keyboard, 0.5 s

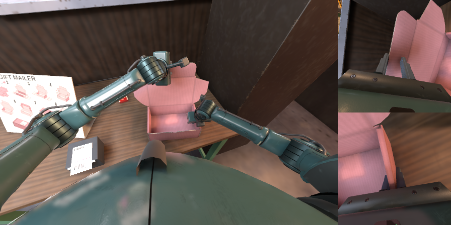R 139 587 405, -3 93 37, 100 -1 9, 9. L 0 317 491, 24 50 83, 4 85 -52, 33. Base. Head -5 52. Camera 1386, 0 78 62, 100 0 0

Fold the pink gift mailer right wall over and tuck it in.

R> x9 L> a1 f44 w10 i20 j1 x33
